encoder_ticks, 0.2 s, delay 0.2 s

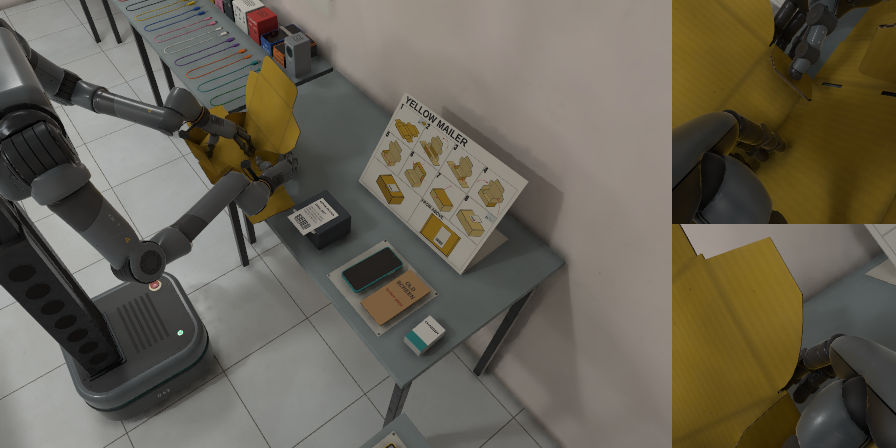R joints 8 28 -29 90 68 -13 39, 605 -86 52, 24 92 -31, 96 -26 -4, 67, tips 17 5 124, 27 88 125, 6 88 124, -16 88 121. L joints 17 30 -51 103 10 -57 36, 518 41 16, 2 0 -100, -89 45 -2, 96, tips 17 14 122, 29 -107 123, 6 -111 123, -18 -108 121. Torso joints 717. Base. Camera 138 -1083 1125, 35 50 -79, 83 -56 1
2136,2368,1713,3078,2824,1904,2495,67,17,5,124,27,88,125,6,88,124,-16,88,121,2239,2390,1463,3222,2162,1403,2452,96,17,14,122,29,-107,123,6,-111,123,-18,-108,121,717,0,0,2048

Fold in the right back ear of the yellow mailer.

2170,2402,1673,3061,2954,1932,2411,53,17,10,124,27,80,125,6,80,124,-16,81,121,2243,2385,1459,3205,2176,1400,2450,96,20,17,121,29,-107,123,6,-112,124,-18,-108,120,717,0,0,2048
